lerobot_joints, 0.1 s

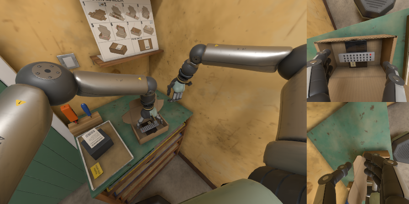R joints 124 50 -123 99 -61 16 -48, 618 -281 1049, 28 20 -94, -94 -12 -31, 30, tips 0 -25 145, 23 23 147, 0 23 147, -23 22 147. L joints 109 -10 -117 77 -62 23 94, 528 -113 938, 4 -3 -100, -9 100 -3, 126, tips 0 73 144, 23 -74 146, 0 -75 145, -23 -73 146. Torso joints 732. Base. Head -16 41. Camera 137 -27 1467, 72 -21 -66, -28 -96 0
{"right_j1.pos": 123.9, "right_j2.pos": 50.5, "right_j3.pos": -122.6, "right_j4.pos": 98.8, "right_j5.pos": -60.7, "right_j6.pos": 15.5, "right_j7.pos": -48.5, "right_grip.pos": 24, "right_thumb_x.pos": 0.0, "right_thumb_y.pos": -24.8, "right_thumb_z.pos": 145.0, "right_index_x.pos": 23.0, "right_index_y.pos": 23.2, "right_index_z.pos": 146.7, "right_middle_x.pos": 0.0, "right_middle_y.pos": 23.3, "right_middle_z.pos": 146.8, "right_ring_x.pos": -23.0, "right_ring_y.pos": 22.4, "right_ring_z.pos": 146.7, "left_j1.pos": 108.8, "left_j2.pos": -10.1, "left_j3.pos": -117.3, "left_j4.pos": 76.7, "left_j5.pos": -61.9, "left_j6.pos": 22.6, "left_j7.pos": 94.1, "left_grip.pos": 100, "left_thumb_x.pos": 0.0, "left_thumb_y.pos": 73.1, "left_thumb_z.pos": 144.4, "left_index_x.pos": 23.0, "left_index_y.pos": -73.7, "left_index_z.pos": 146.0, "left_middle_x.pos": 0.0, "left_middle_y.pos": -75.3, "left_middle_z.pos": 145.3, "left_ring_x.pos": -23.0, "left_ring_y.pos": -72.9, "left_ring_z.pos": 146.2, "t1.pos": 731.8, "forward.pos": 0.0, "left.pos": 0.0, "turn_left.pos": 0.0, "pan.pos": -16.0, "tilt.pos": 40.9}

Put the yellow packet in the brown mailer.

{"right_j1.pos": 123.9, "right_j2.pos": 50.4, "right_j3.pos": -122.6, "right_j4.pos": 98.8, "right_j5.pos": -60.7, "right_j6.pos": 15.5, "right_j7.pos": -48.4, "right_grip.pos": 24, "right_thumb_x.pos": 0.0, "right_thumb_y.pos": -25.1, "right_thumb_z.pos": 144.7, "right_index_x.pos": 23.0, "right_index_y.pos": 23.6, "right_index_z.pos": 147.1, "right_middle_x.pos": 0.0, "right_middle_y.pos": 23.2, "right_middle_z.pos": 146.6, "right_ring_x.pos": -23.0, "right_ring_y.pos": 22.2, "right_ring_z.pos": 146.6, "left_j1.pos": 112.7, "left_j2.pos": -2.4, "left_j3.pos": -116.0, "left_j4.pos": 89.4, "left_j5.pos": -61.3, "left_j6.pos": 21.4, "left_j7.pos": 87.5, "left_grip.pos": 94, "left_thumb_x.pos": 0.0, "left_thumb_y.pos": 71.1, "left_thumb_z.pos": 144.4, "left_index_x.pos": 23.0, "left_index_y.pos": -63.7, "left_index_z.pos": 146.0, "left_middle_x.pos": 0.0, "left_middle_y.pos": -65.3, "left_middle_z.pos": 146.3, "left_ring_x.pos": -23.0, "left_ring_y.pos": -62.9, "left_ring_z.pos": 146.2, "t1.pos": 731.8, "forward.pos": -0.1, "left.pos": 0.0, "turn_left.pos": 0.0, "pan.pos": -16.0, "tilt.pos": 41.0}
